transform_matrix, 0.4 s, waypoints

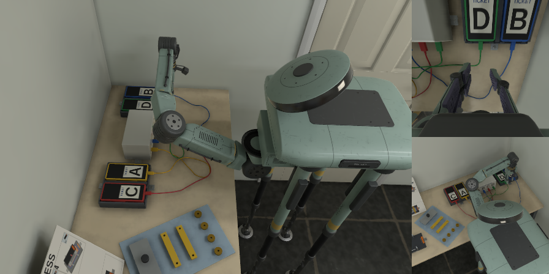R 580 -360 977, 1 0 -100, 0 -100 0, 40. Base. Camera 469 761 1983, -4 -65 -76, -100 0 5
matrix: 1.000 0.004 0.005 0.580 0.004 -1.000 -0.002 -0.360 0.005 0.002 -1.000 0.977; gripper: 0.040
base: 0.000 0.000 0.000

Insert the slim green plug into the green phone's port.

matrix: 1.000 0.004 0.002 0.558 0.004 -1.000 0.002 -0.361 0.002 -0.002 -1.000 1.008
